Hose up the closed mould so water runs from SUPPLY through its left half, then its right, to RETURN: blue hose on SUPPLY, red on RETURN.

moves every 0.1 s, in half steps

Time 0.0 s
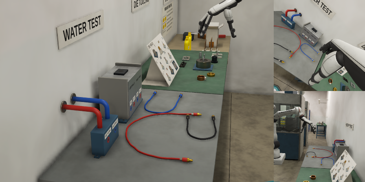C521 R604597702500600499401500517136t521485675i530648677m506649678r482650673l460647646e715563640

hold
B502503500
B509509500
R499500497 B518519500
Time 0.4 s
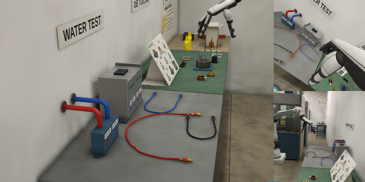C521 R602597700500600499401500517136t521484675i530648677m506649678r482650673l460647646e713563639

B526528500
B533536499
B539542499
B542545500
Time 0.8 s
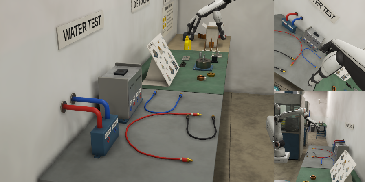C521 R585597687500600499401500517136t521484675i530648677m506649678r482650673l460647646e698563627

B544547500
B543546500
B541544499
B537540499
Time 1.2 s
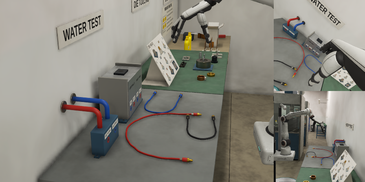C521 R565597672500600499401501517136t521484675i530648677m506649678r482650673l460647646e676563610

B532534500
B525526500
B517518500
B507508500
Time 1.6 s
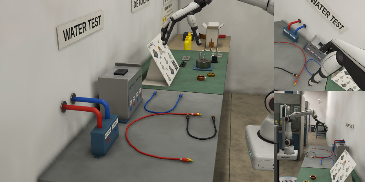C521 R551597662501600500401501517136t521484675i530648677m506649678r482650673l460647646e663563600

hold
hold
hold
hold
hold
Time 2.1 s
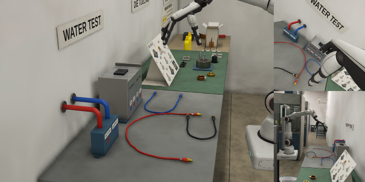C521 R552597662500600499401501517136t521484675i530648677m506649678r482650673l460647646e663563600

hold
R500502500
R500512500e500512500
R502526501e500530500
R503540499e500542500
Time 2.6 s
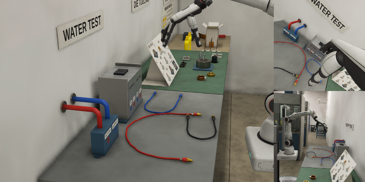C521 R552600662500600499401501517136t521484675i530648677m506649678r482650673l460647646e662566600

R503550499e503544499
R500554500e504542497
R500546500e501540498
R500536500e500540500
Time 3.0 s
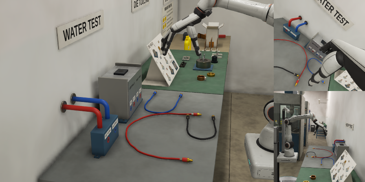C521 R552611662500600499401501517136t521484675i530648677m506649678r482650673l460647646e663575600

R502536501e500540500
R502536501e500540500
R502536501e500540500
R501530498e497542501
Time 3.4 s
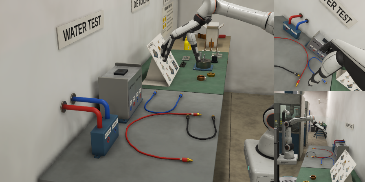C521 R552619662500600499401500517136t521484675i530648677m506649678r482650673l460647646e663583600

R500516500e496530503
hold
hold
hold
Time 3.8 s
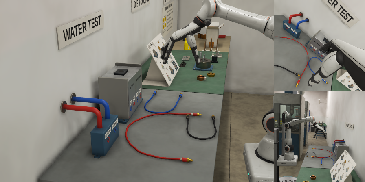C521 R552621663500600499401500517136t521484675i530648677m506649678r482650673l460647646e662587600

hold
hold
Ri499500500m500496500
Ri497500500m500472496r500482502l500495503
Ri494500500m501433475r500445491l503462510
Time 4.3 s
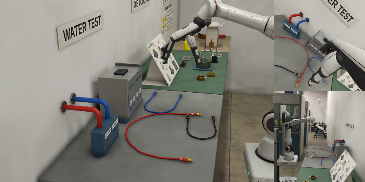C521 R552622663500600499401501517136t521485675i529648677m506639677r482645673l460646646e662587600

Ri493500499m502423441r502414454l509421491
Rm503448437r504431429l510417449
Rm502482457r502471439l505452434
Rr501495472l500491455
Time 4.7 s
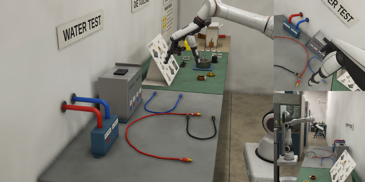C521 R552622663500600499401500517097t521484675i522643678m509562610r485557606l470552604e662587600

Rm500500495l499503482
Rt500501500i500501500r501500494l501502493
R502502501500504500500t500506501i500495500
R502504505498508499500t500511501i500490500
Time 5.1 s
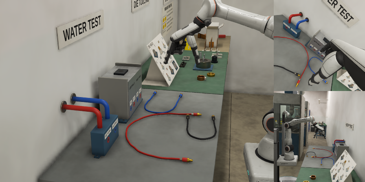C521 R552622663500600499402501518094t522487676i522642678m509562606r486557595l469556585e663587600

R503510511497516501500t500515501i500488500r500500499
R503516520496528503500t500513501i500489500
R506520523495534502500t499512500i499488500
R505522525495536502500t499512500i499489500
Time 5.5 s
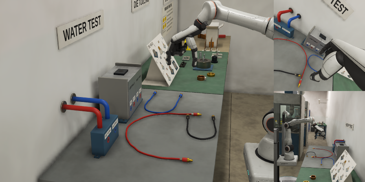C521 R553625666499600496407501536069t521504677i522626678m509562606r486557594l470556585e664587599

R505524525496538503500t500510500i500489500
R505524525496538503500t500510500i500489495
R505522525496536503500t500509499i500488489
R505522525496536503500t500509495i501488481
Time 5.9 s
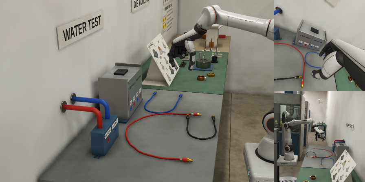C521 R553630671496600492418501558050t521515677i521611675m509562606r486557594l470556585e665588598

R506522523496538503500t500509490i502489484
R506522523498538504500t501509483i502490490
R506522523498536504500t500505489i501492497
R506522523498536504500t501504489i500497499
